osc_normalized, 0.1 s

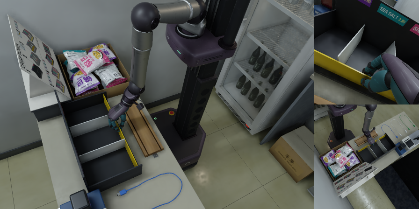R 506 198 892, 3 22 -97, 100 2 3, 0, tips 15 38 124, 24 52 126, 6 52 126, -10 42 56, -22 42 51. Base. Camera 683 838 1896, -32 -55 -77, -90 42 8

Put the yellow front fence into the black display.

[0.002, 0.002, -0.012, 0.000, 0.000, 0.000, 1.00, 0.000, 0.000, 0.000, 0.000, 0.000, 0.000, 0.000, 0.000, 0.000, 0.000, 0.000, 0.000, 0.000, 0.000, 0.000, 0.000, 0.000, 0.000]
